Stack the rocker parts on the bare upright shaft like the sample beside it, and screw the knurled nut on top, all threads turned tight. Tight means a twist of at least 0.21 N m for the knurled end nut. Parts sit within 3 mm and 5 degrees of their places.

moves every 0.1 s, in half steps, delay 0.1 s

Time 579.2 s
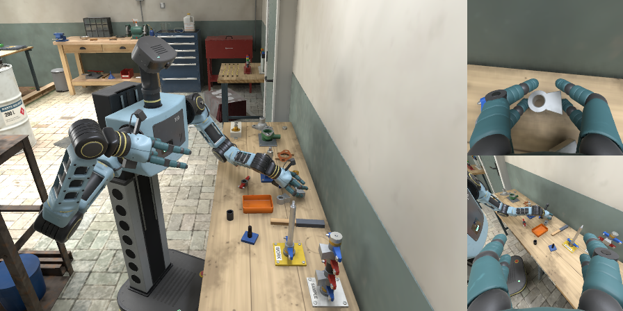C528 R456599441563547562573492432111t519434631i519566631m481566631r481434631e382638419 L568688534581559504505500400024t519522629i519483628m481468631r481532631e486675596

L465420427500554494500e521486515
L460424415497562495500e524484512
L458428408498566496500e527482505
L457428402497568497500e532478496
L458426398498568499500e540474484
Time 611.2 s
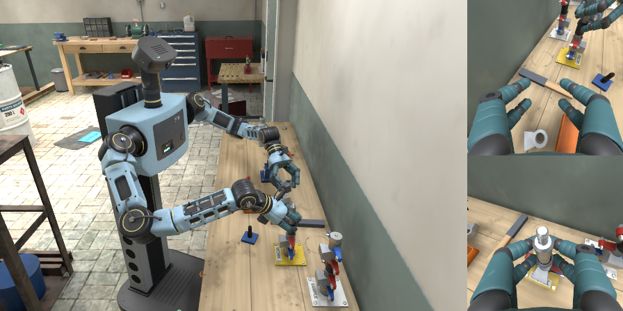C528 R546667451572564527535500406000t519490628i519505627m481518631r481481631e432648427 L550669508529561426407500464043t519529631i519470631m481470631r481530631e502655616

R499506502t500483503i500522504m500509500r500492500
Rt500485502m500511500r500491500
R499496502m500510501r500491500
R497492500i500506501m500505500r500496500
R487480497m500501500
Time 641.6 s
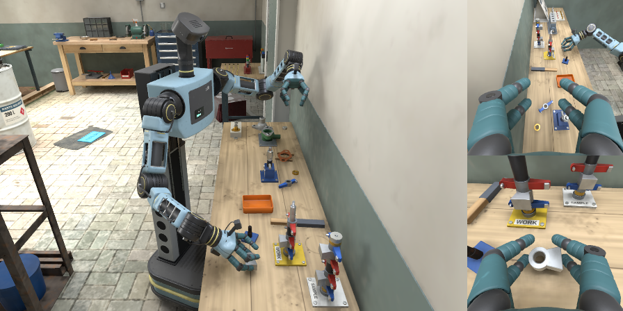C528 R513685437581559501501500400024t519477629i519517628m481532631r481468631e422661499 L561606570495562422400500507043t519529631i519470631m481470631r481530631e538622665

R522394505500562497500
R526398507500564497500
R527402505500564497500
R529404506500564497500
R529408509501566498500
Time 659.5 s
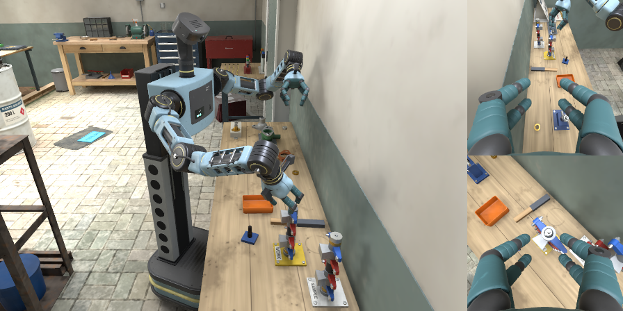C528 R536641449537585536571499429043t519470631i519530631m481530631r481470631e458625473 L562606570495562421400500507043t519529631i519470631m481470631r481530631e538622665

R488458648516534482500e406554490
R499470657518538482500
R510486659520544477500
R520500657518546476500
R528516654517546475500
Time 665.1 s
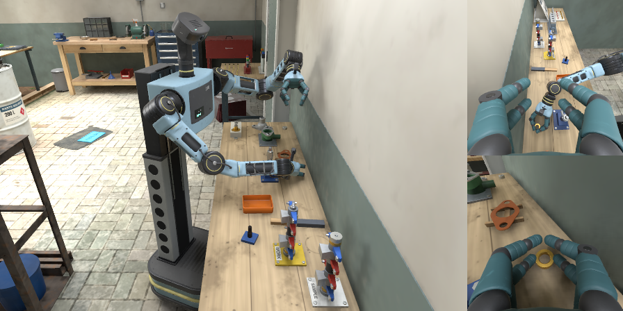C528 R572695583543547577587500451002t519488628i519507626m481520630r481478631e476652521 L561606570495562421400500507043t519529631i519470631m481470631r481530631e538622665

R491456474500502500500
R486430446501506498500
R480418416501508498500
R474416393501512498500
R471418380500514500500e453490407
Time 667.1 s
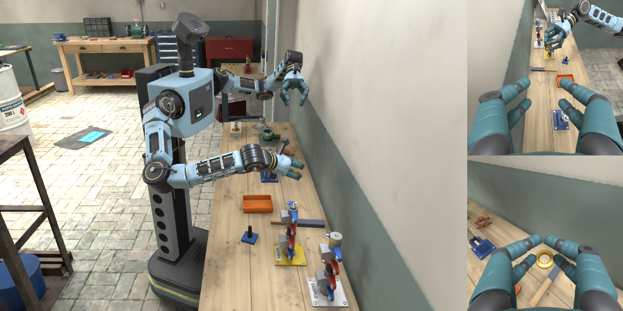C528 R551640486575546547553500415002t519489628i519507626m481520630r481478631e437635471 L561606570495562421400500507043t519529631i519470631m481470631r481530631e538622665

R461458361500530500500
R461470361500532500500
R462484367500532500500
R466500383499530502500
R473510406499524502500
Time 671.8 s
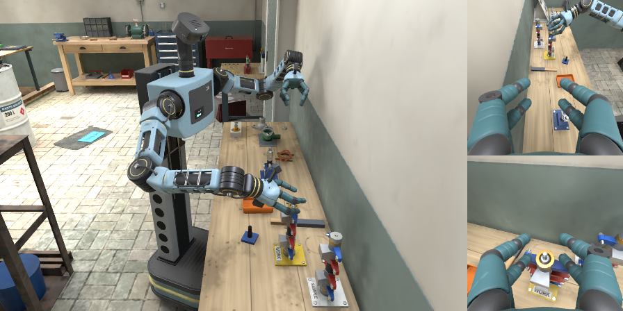C528 R544645450585547524527500404042t519470631i519529631m481531631r481469631e428632470 L561606570495562421400500507043t519529631i519470631m481470631r481530631e538622665

R455466491
R439472485
R436480485
R444484489
R466490494
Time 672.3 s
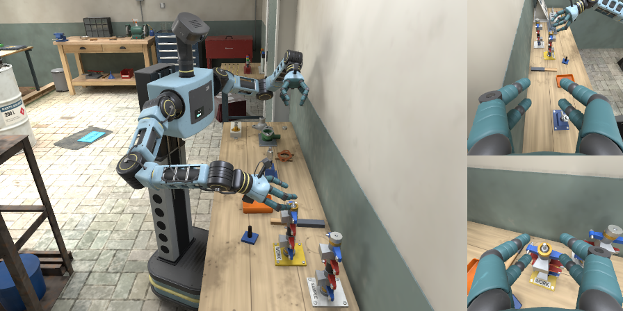C528 R534639447585547523527500404043t519470631i519530631m481530631r481470631e418626468 L561606570495562421400500507043t519529631i519470631m481470631r481530631e538622665

R483494498
hold
hold
hold
hold
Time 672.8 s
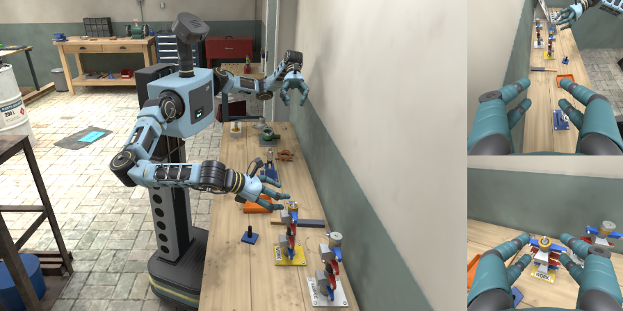C528 R531639447585547524527500404043t519470631i519530631m481530631r481470631e417626468 L561606570495562421400500507043t519529631i519470631m481470631r481530631e538622665

hold
R497498503 L497520531503502500500t500496500i500505500m500506500r500495500
L496542563508504499500m500510500
L496564597514506499500t500496500i500505500m500505500
L496576615517508499500t500496500i500505500m500505500r500495500
L498582625520512499500t500496500i500505500m500503500r500495500
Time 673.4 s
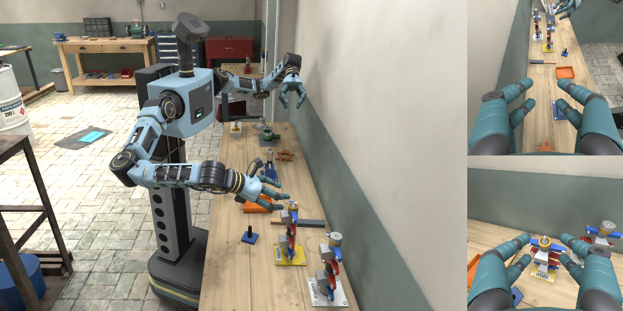C528 R531639447585547524527500404043t519470631i519530631m481530631r481470631e417626468 L561615583493566425400500509034t519525631i519475631m481477631r481525631e531623677

L499586626521516497500t500496500i500505500
L504586627524520497500t500499500i500503499m500503499
L502584629525524495500t500495499i500509498m500509498r500492498
L504582630526526494500t500499500i500503499m500503499r500497499
L501580630525530492500t500495499i500508498m500508498r500492498
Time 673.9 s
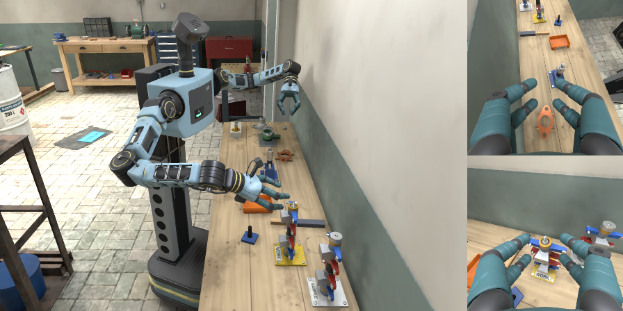C528 R531639447585547524527500404043t519470631i519530631m481530631r481470631e417626468 L562633609486577438403501523020t519520630i519483630m481484630r481518630e517616693

L501578630526532491500t500501501i500497501m500496501r500502501e455470537
L500574632528534489500e465508520
L501574633529534488500t500502501e468538509
L502572636529534488500r500503501e468544507
L502570639529536485500e468538507
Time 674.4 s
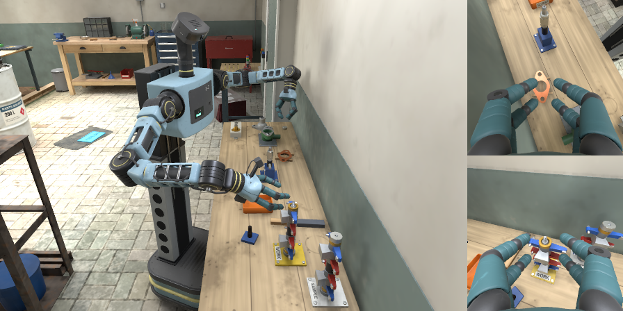C528 R531639447585547524527500404043t519470631i519530631m481530631r481470631e417625468 L563649636480588457411502545023t519520631i519481631m481480631r481519631e509618698

L502568642529536485500e465526510
L505566641529536485500e463506516
L508564641528536482500e466500515
L510562641527536481500e465504512
L513562641525534480500
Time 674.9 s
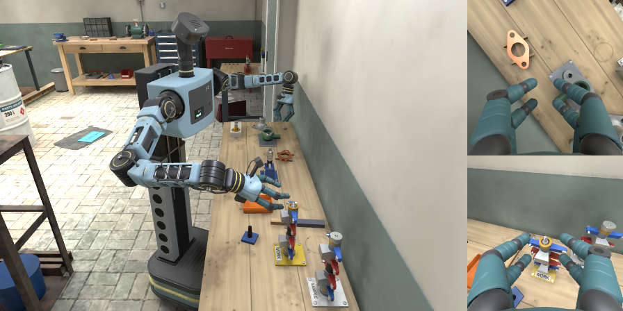C528 R531638447585547524527500404043t519470631i519530631m481530631r481470631e417626468 L564663666483596478426502567024t519520631i519480631m481480631r481520631e501622701

L518562642524534481500
L522562643521532481500
L526560641518532482500
L530560640516530482500
L534562638514528483500
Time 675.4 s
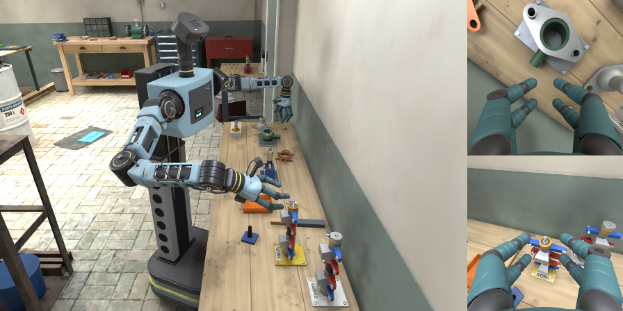C528 R531638447585547524527500404043t519470631i519530631m481530631r481470631e417626468 L570676695493600493443502582024t519520631i519480631m481480631r481520631e497624701

L537560632512526486500
L535554615509522489500
L531542593507516492500
L520526559505510494500
L509510532
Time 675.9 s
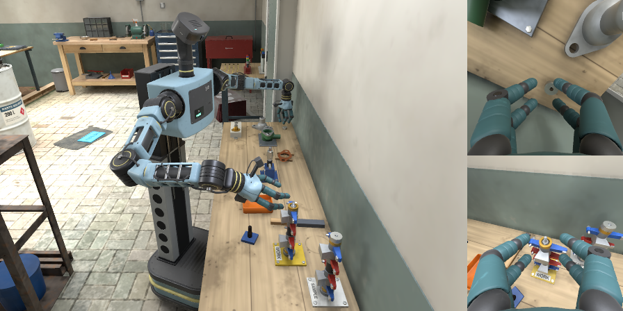C528 R531638447585547524527500404043t519470631i519530631m481530631r481470631e417626468 L577686717499600499456501590024t519520631i519480631m481480631r481520631e503620700

hold
hold
hold
hold
L500522503
L502542507
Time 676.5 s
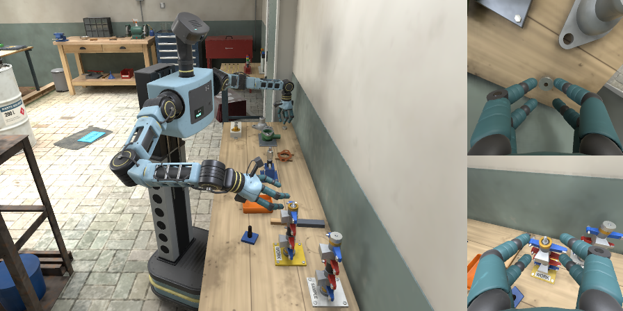C528 R531638447585547524527500404043t519470631i519530631m481530631r481470631e417626468 L578687718500600500457500590024t519520631i519480631m481480631r481520631e504620700

L502554507
L502550504t500495500i500505500m500504500r500495500
L500536503
L500520500t500495500m500504500r500495500
Lt500495500i500505500m500504500r500495500
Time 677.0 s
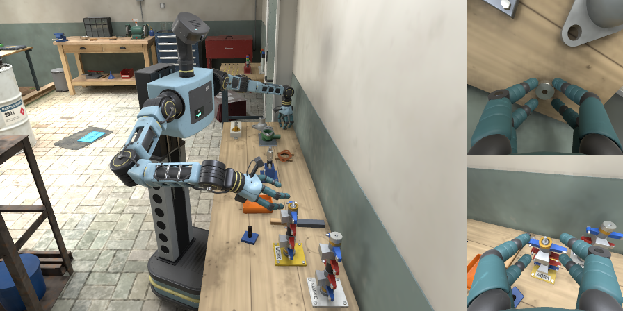C528 R531638447585547524527500404043t519470631i519530631m481530631r481470631e417626468 L578696719500600500457500590016t519516631i519484631m481483631r481516631e507624697

L497504500t500495500i500505500m500504500r500495500
Lt500499500i500499500m500504500r500495500
Lt500501500i500499500m500504500r500495500
Lt500498499i500502499m500501500r500498499
Lt500494498i500509497m500506498r500493497
Lt500490496i500514495m500511495r500488494
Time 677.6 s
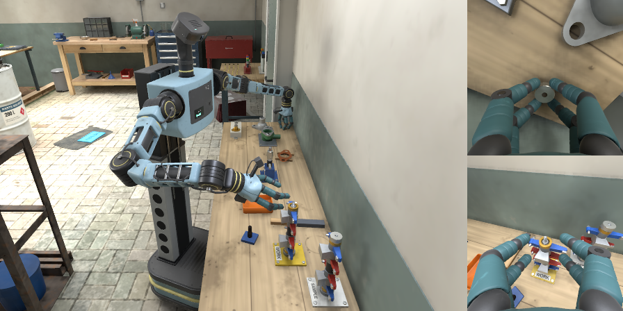C528 R531638447585547524527500404043t519470631i519530631m481530631r481470631e417626468 L578697719500600500457500590010t519512631i519486631m481487631r481511631e507624697

Lt500492497
R497496500 L498494499
R497484500e503486500 L498484499i500512495r500491496e503482500
R497468500e503468500 L497466500i500513495e503466500
R497450500e503450500 L497448500t499492498e502450501
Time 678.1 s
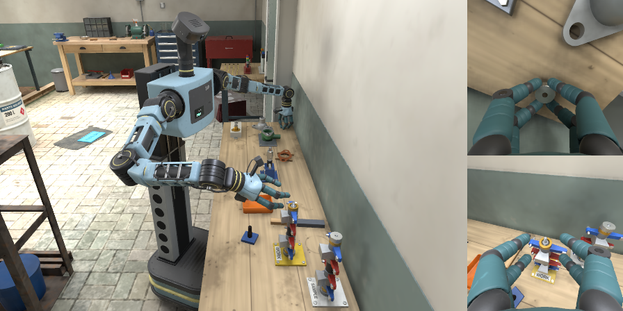C528 R531637447585547524527500404043t519470631i519530631m481530631r481470631e417625468 L578696719500600500457500590007t519511630i519487631m481489630r481509630e507624697

R497436500e503442497 L497434500t499492497r500491496e499440502
R496432499e503440497 L497430500t499491497i500515494m500510496r500489496e499438504
R496438499e503444497 L497436500t499491496i500516493m500511495r500488495e500442503
R497446500e503448500 L497442500m500512495e500446500
R497448500e503448500 L498446499r500487494e501446498
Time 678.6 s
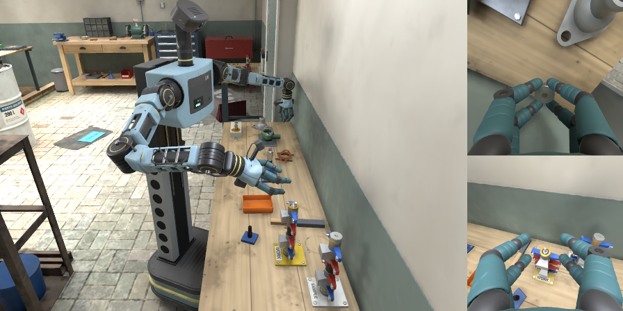C528 R531623447585547524527500404043t519470631i519530631m481530631r481470631e417611468 L578682719500600500457500590005t519509630i519489631m481489630r481509630e507610698

R497446500e503446500 L498444499e501446498
R497444500e503446500 L496444499i500515493e500446500
R497450500e503448500 L496448499e501448498
R497462500e502456501 L496462499e504458495
hold
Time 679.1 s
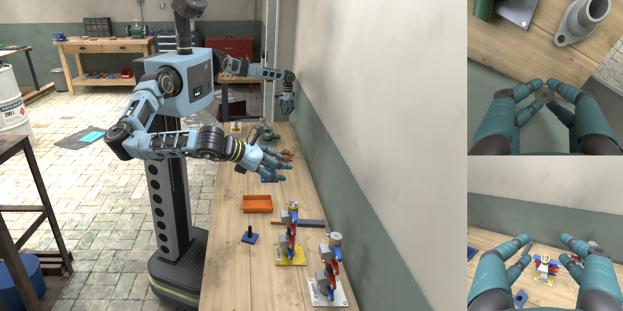C528 R531613447585547524527500404043t519470631i519530631m481530631r481470631e417601468 L578672719500600500457500590004t519509630i519489630m481490630r481509630e507599697

hold
hold
hold
B500499500
L497496500 B501493500
B503484500
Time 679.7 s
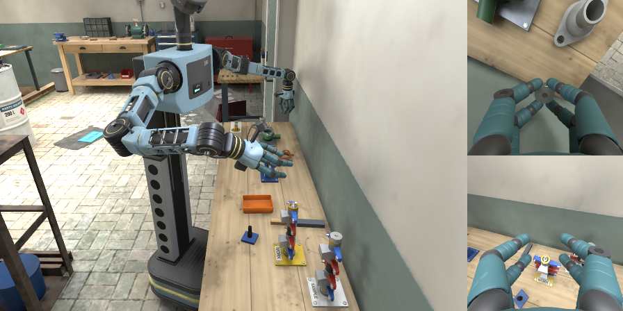C528 R531612447585547524527500404043t519470631i519530631m481530631r481470631e416599467 L578671719500600500457500590004t519509630i519489630m481490630r481509630e507598696

B505474500
B507464500
B508456500
B510449500
Lt499491496i500516493r500488495 B511444499
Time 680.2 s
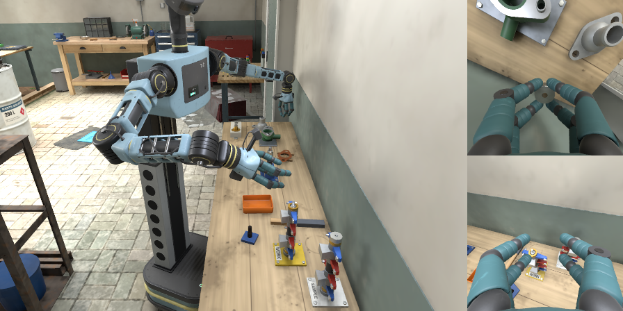C528 R527612428585547524527500404043t519470631i519530631m481530631r481470631e412599447 L574671701500600500457500590004t519509630i519489630m481490630r481509630e502597675

B511440499
B511438500
B512437500
B512437500
B511439500
